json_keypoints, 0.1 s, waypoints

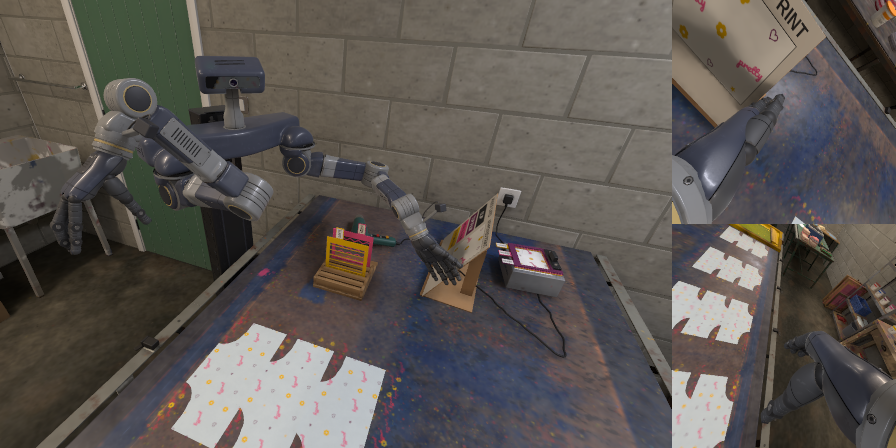R 389 -440 459, 13 6 -99, 12 -99 -5, 96, tips 15 -12 123, 21 106 124, 4 106 125, -13 107 122, -28 104 102. L 701 255 174, 66 -59 -47, -28 -77 57, 29, tips 55 -104 74, 27 -143 97, 4 -153 102, -18 -145 98, -40 -124 83. Base. Camera 1017 -503 790, -61 61 -51, 69 73 5
{"right": {"points": [372.5, -447.8, 577.3, 381.6, -382.7, 461.3, 395.8, -497.7, 455.9], "thumb": [14.9, -12.1, 123.0], "index": [21.1, 105.7, 124.2], "middle": [3.9, 106.3, 125.3], "ring": [-12.5, 106.7, 121.6], "little": [-28.1, 104.4, 102.2]}, "left": {"points": [622.0, 325.2, 229.9, 694.1, 235.6, 187.7, 707.9, 273.5, 159.6], "thumb": [55.3, -103.7, 74.4], "index": [26.9, -143.2, 96.9], "middle": [4.3, -152.6, 101.9], "ring": [-17.8, -144.7, 97.5], "little": [-40.5, -124.4, 83.5]}, "base": [0.0, 0.0, 0.000]}

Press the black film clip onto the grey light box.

{"right": {"points": [372.5, -447.8, 577.2, 381.7, -382.7, 461.2, 395.9, -497.7, 455.9], "thumb": [14.9, -12.0, 123.1]}, "left": {"points": [615.5, 344.4, 230.5, 685.4, 253.2, 187.8, 699.9, 291.2, 159.3], "thumb": [56.3, -104.0, 74.5], "index": [27.0, -144.8, 95.3], "middle": [4.4, -153.5, 100.8], "ring": [-17.8, -144.8, 97.4], "little": [-39.7, -124.8, 83.8]}, "base": [-0.1, 0.0, 0.000]}
